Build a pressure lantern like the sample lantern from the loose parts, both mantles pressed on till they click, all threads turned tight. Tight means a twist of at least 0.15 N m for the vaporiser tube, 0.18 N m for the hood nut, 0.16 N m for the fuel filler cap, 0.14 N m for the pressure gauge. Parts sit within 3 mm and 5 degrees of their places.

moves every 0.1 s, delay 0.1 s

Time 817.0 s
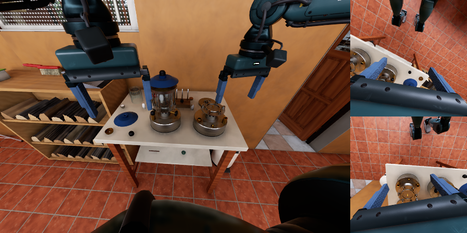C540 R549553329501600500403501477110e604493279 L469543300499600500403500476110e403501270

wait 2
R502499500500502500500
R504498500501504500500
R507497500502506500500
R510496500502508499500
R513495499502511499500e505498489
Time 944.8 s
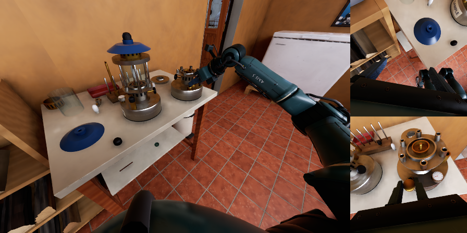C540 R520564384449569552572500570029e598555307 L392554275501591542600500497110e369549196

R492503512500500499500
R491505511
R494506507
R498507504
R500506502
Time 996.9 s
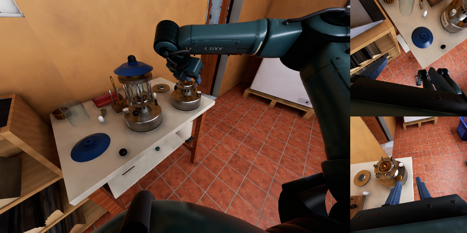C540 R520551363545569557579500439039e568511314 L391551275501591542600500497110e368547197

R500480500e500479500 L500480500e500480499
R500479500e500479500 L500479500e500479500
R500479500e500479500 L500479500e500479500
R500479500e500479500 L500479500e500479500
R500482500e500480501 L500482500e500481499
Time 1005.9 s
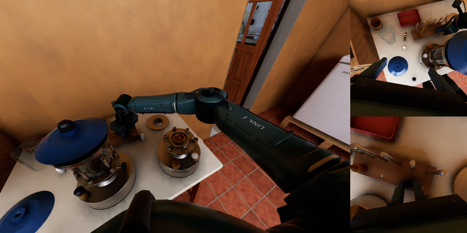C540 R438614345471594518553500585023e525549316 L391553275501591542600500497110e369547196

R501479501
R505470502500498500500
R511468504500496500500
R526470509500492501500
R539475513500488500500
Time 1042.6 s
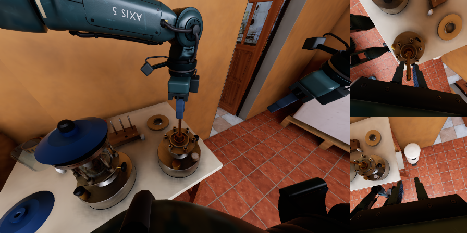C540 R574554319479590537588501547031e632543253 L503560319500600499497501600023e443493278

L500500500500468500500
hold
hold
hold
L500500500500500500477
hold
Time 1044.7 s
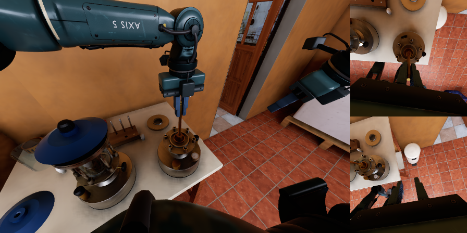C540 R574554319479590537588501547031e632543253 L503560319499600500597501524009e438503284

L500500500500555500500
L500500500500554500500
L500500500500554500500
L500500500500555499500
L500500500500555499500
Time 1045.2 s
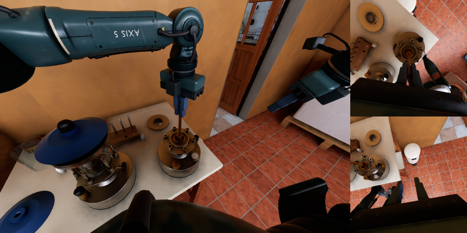C540 R574554319479590537588501547031e632543253 L503560319499600500565501424009e436511288

L501500500500554500500
L501500500500555500500e498507502
L501501500500555499500
L501501499500555499500
L501501499500555499500
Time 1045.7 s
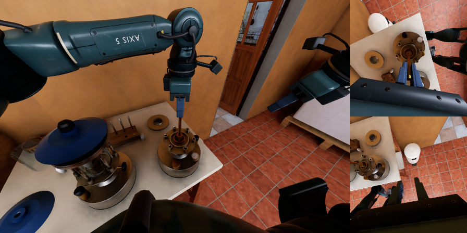C540 R574554319479590537588501547031e632543253 L503560319500600501470500405009e436515290

L501501499500555499500
L501501499500555499500
L501501499500555499500
L501501499500555499500
L501501499500554499500
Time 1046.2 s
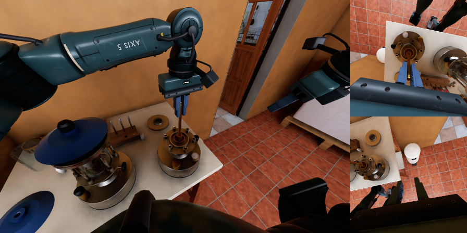C540 R574554319479590537588501547031e632543253 L503560319500600501403500475009e436520292

L500501499500554499500
L500501499500555499500
L500501499500555499500
L500501499500555499500
L500501499500551499500
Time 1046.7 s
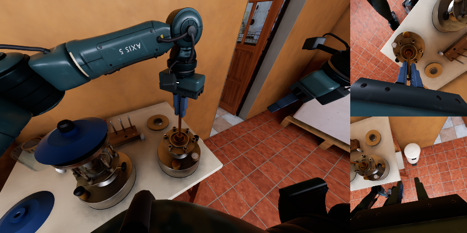C540 R574554319479590537588501547031e631543253 L503560319500600500427500569009e436524293

L500501499500533499500
hold
hold
hold
L500501499499500499514
hold
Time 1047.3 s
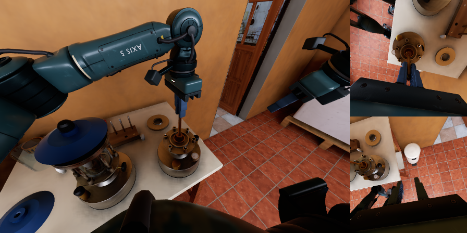C540 R574554319479590537588501547031e631543253 L503560319500600500450500587009e436525293

hold
hold
L500500500500488500500
L500500500500468500500
L500499500500454500500e499491498
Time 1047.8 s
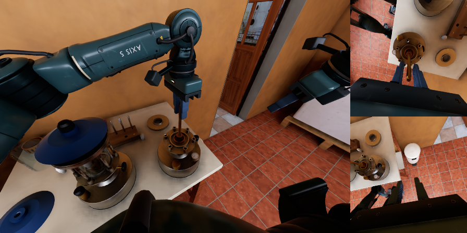C540 R574554319479590537588501547031e632543253 L503560319500600500440500580023e436524293

L500499500500450501500e497481494
L500500500500449501500
L500500501500449500500
L500500501500449500500e499489496
L500500500500450500500
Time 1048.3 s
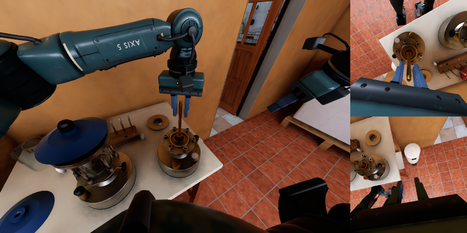C540 R574554319479590537588501547031e632543253 L503560319500600500400500500023e435517291

L500500500500449500500
L500500500500449500500
L500500500500449500500
L500500500500450500500
L500500500500450500500
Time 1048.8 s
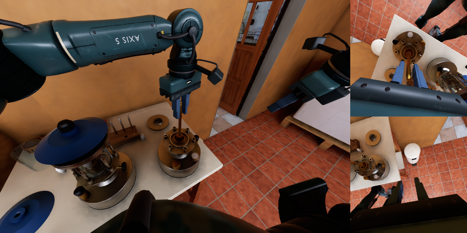C540 R574554319479590537588501547031e632543253 L503560319500600501441500419023e436513289

L500500500500449500500
L500499500500449500500e501488495
L500500500500449499500
L500500500500450500500
L500500500499449500500
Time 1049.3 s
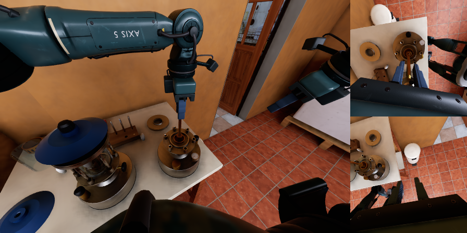C540 R574554319479590537588501547031e632544253 L503560319500600500531500405023e436508287

L500499500500460500500
L500500500500481500500
hold
L500500500500500500500
hold
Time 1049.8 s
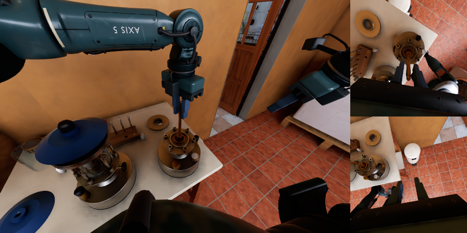C540 R574554319479590537588501547031e632544253 L503560319500600500570500428023e437506286

hold
L500500500500500500477
hold
hold
hold
hold
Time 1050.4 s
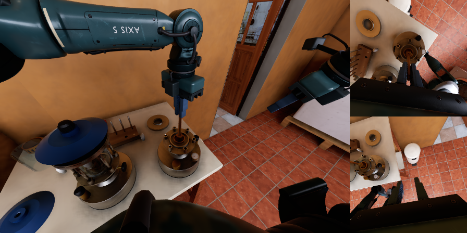C540 R574554319479590537588501547031e632544253 L503560319500600500570500428009e437506286

hold
L500500500500513500500
L500500500500535500500
L500500500500550500500
L500500500500555500500
L500501500500556500500
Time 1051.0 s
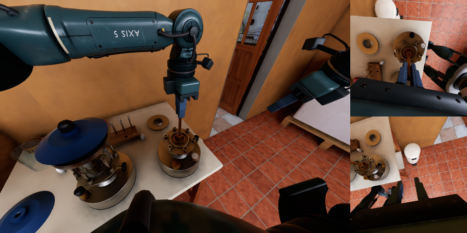C540 R574554319479590537588501547031e632544253 L503560319499600500513500401009e436510288

L500501500500556500500
L500501500500556499500
L500501499500556499500
L501501499500556500500
L501501499500556500500
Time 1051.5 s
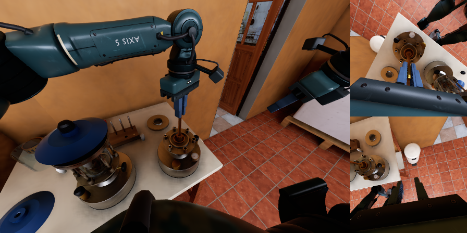C540 R574554319479590537588501547031e632544253 L503560319500600501421500438009e435516290

L500501499500556499500
L500501499500557499500
L500501499500556499500
L500501499500556499500
L500501499500556499500
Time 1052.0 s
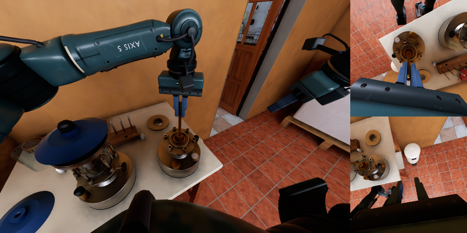C540 R574554319479590537588501547031e631544253 L503560319500600500407500537009e436521292

L500501499500556499500
L500501499500544499500
L501501500500522499500
L501501500
hold
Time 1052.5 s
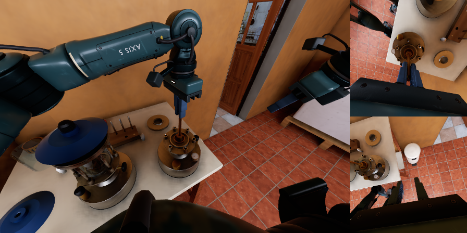C540 R574554319479590537588501547031e632544253 L503560319500600501444500583009e436523293

hold
L501501500499500500514
hold
hold
hold
hold
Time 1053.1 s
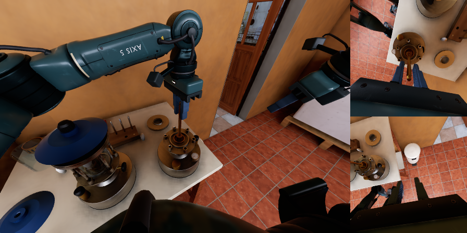C540 R574554319479590537588501547031e632544253 L503560319500600500444500583023e436523293

hold
L500490500
L500480500
L500472500
L499469499500499500500e503480493
L493471497500493500500e498476491
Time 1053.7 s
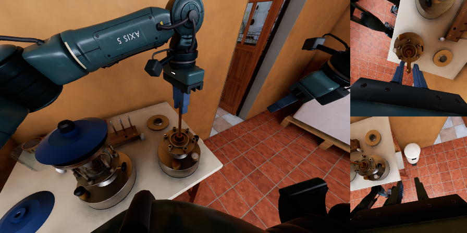C540 R574554319479590537588501547031e632544253 L503551319500600500444500583023e438517291

L486477494499486501500e490477490
L478486491497478501500e481484491
L472494488497472501500e473486490
L470498487497470501500e469485487
L470498487496470501500e470488486
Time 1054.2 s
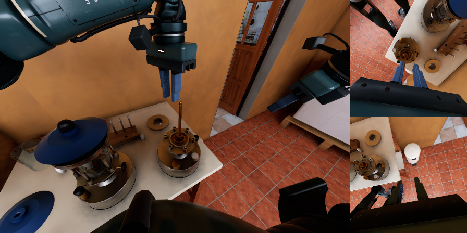C540 R574554319479590537588501547031e632543253 L493543315500600497418502557023e427507285

L470498487496469501500
L470498487496469501500
L470497487496469501500
L470497487496470501500
L471497487496470500500e470495481
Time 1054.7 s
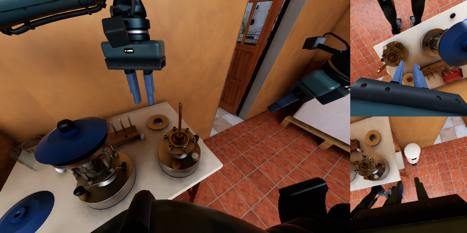C540 R574554319479590537588501547031e632543253 L477542308502600491400503504023e410505278

L471497487496470499500e470495478
R500500500 L471497487497469499500
L471497487497469499500
L471496488497470499500
L471496488497470498500
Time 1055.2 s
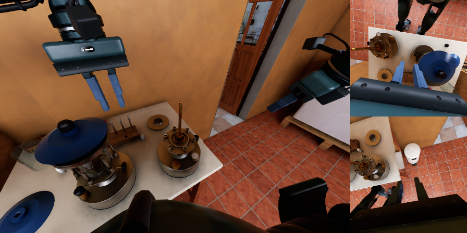C540 R574554319479590537588501547031e632543253 L461540300511599488414503449023e394504265

L471496489497470497500e473502469
L471496489498470497500
L471496488498469497500
L471497488498469497500
L471498489498470497500
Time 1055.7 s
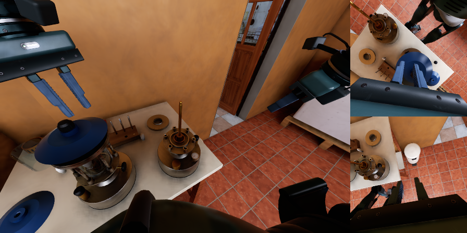C540 R574554319479590537588501547031e632543253 L446538294522597494456504411023e380507248

L471499490498470498500
L471500490499470498500e484511467
L471502490499470497500e485512464
L471504490500470497500
L470505490500469497500
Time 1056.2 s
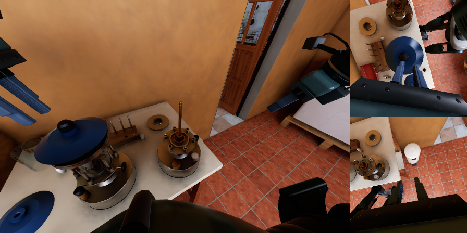C540 R574554319479590537588501547031e632543253 L431539288528596506511503401023e371515229

L471506490500469497500
L471507490501470497500
L471509491501470498500
L470510491501469498500
L471512491502469498500
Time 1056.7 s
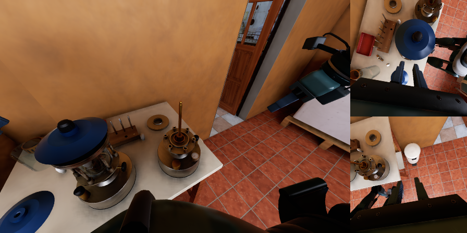C540 R574554319479590537588501547031e632543253 L415543283525594523563503422023e367528213

L471513490503470498500
L470514490502470498500
L470514490502470498500
L472514490502471499500
L473513491502473499500
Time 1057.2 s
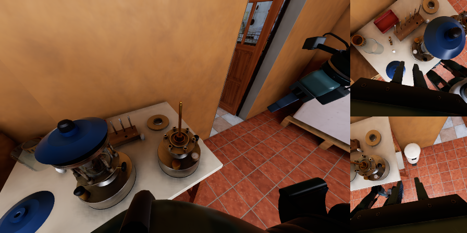C540 R574554319479590537588501547031e632543253 L399550278511592539595501469023e367543200

L479509493502479499500
L486507495501485499500
L493504497
L498501499500498500500
hold
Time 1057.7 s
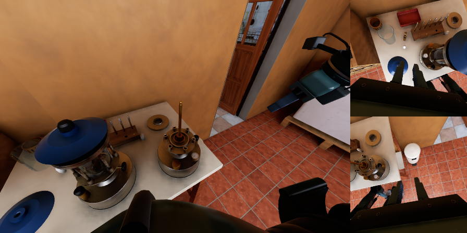C540 R574554319479590537588501547031e632543253 L391554275501591542600500497023e369548196

hold
L500500500 B496500505
B487498518
B474496536
B463493552
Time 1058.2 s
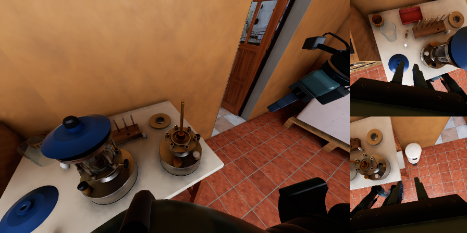C540 R574554319479591537588501547031e632543253 L391554275501591542600500497023e369548195

B457492560
B457492560
B462493552
L500500501 B473495538
B487498520
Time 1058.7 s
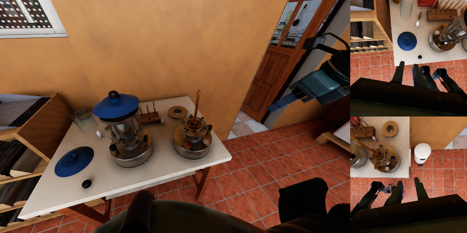C540 R574554319479590538588500547031e631544254 L391554276501590543600500497023e369548196

hold
hold
hold
hold
hold
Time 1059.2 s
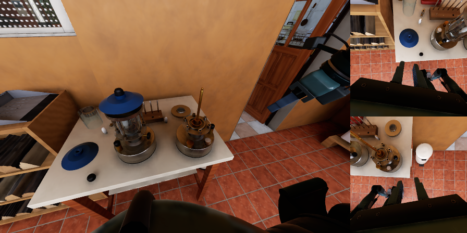C540 R574554319479590537588501547031e631543254 L391554275501590543600500497023e369548196

hold
R495503504501494501507
R489506508502488502500
R482510512504481503500
R477512516505475504500
R475513518505471506500
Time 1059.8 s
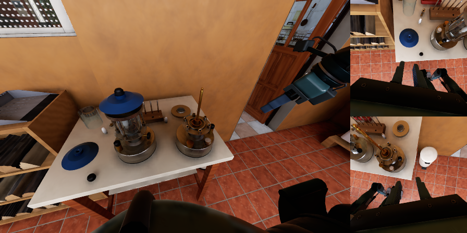C540 R569557323468588535576501565038e631543255 L391554275501591543600500497023e369548196

R474515518504470506500
R473515517504470507500
R473514517504470507500
R474514516503470507500
R474515516502470507500
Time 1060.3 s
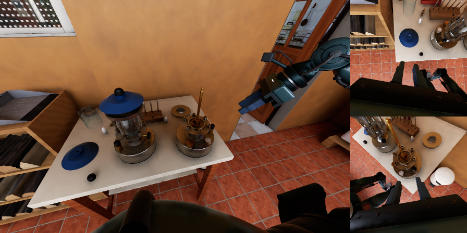C540 R556564331445582518535502594038e630541264 L391554275501590543600500497023e369548196

R475515515502470508500
R476514515501470508500
R476514514500470508500e475499544
R476515514499470508500e470500546
R477514514499471507500
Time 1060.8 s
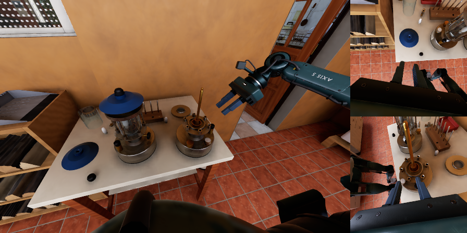C540 R541573340433571480473502596038e617540291 L391554275501590543600500497023e369548196

R478515514498471507500
R479514514497471507500
R481513513497473506500
R485510510498479504500
R490507506499486503500
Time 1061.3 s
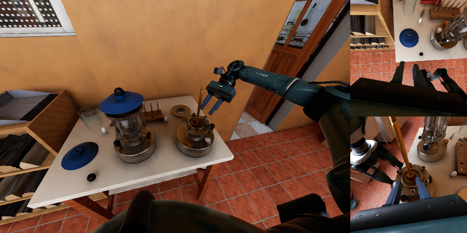C540 R530580347445561443429501570038e592545312 L391554275501591542600500497023e369547196

R496504503500493501500
hold
R500500500500500500500
hold
hold
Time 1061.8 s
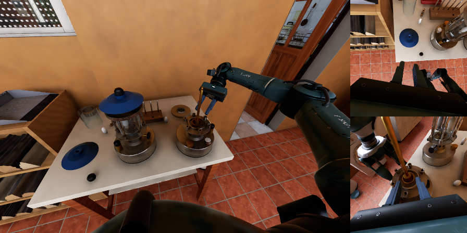C540 R529581348450560438422500563038e588545314 L391554275501591543600500497023e369547196

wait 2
R501500501
hold
R500501501
hold
R500500500
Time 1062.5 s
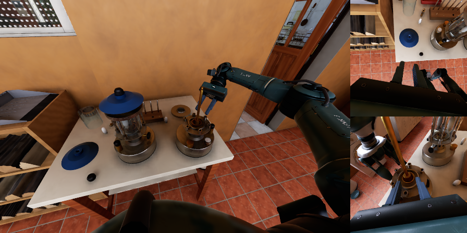C540 R529581349450560438422500563038e588546314 L391554275501591543600500497023e369548196

hold
R498502497
R494506491
R491509486
R489511484
R489511485
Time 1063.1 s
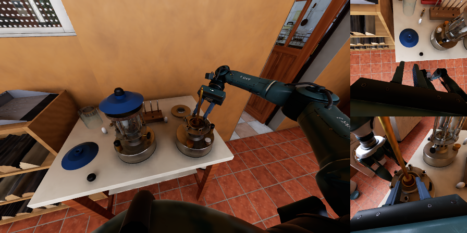C540 R525585344450560438422500563038e591547313 L391554275501591543600500497023e369548196

R490510487500500499500
R494506491
R498503496
R500501499
hold
